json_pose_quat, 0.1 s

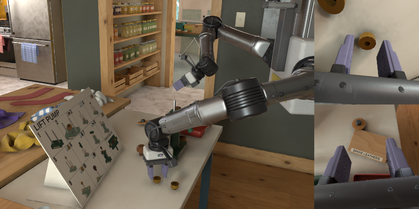R 494 -213 212, 75 -25 -62, -32 -95 0, 57. L 567 295 27, 0 0 -100, 94 33 1, 39. Base. Camera 534 1226 617, 4 -94 -33, -100 -5 3
{"right": {"position": [0.494, -0.213, 0.212], "rotation": [0.072, 0.887, -0.146, 0.432], "gripper": 0.057}, "left": {"position": [0.567, 0.295, 0.027], "rotation": [0.001, 0.577, 0.816, 0.002], "gripper": 0.039}, "base": [0.000, 0.000, 0.000]}

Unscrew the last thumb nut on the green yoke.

{"left": {"position": [0.557, 0.284, 0.069], "rotation": [0.001, 0.630, 0.777, 0.002]}}
